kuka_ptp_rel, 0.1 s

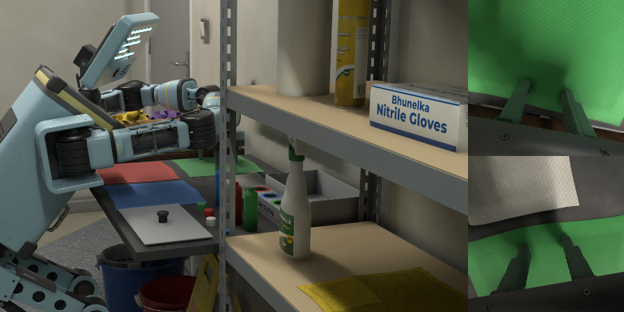R joints 136 4 -89 66 96 -94 152, 606 8 17, 0 0 -100, -100 0 0, 44. L joints 138 34 -92 84 -84 94 140, 612 200 16, 0 1 -100, -100 -1 0, 43. Torso joints 202. Base. Camera -167 -2143 576, 34 91 -22, 94 -35 1

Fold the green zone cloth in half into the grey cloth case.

R: PTP_REL {A1 -0.13, A2 -0.05, A3 -0.05, A4 -0.11, A5 -0.08, A6 0.09, A7 -0.07}
L: PTP_REL {A1 -0.15, A2 -0.03, A3 -0.05, A4 -0.08, A5 -0.09, A6 -0.13, A7 -0.06}
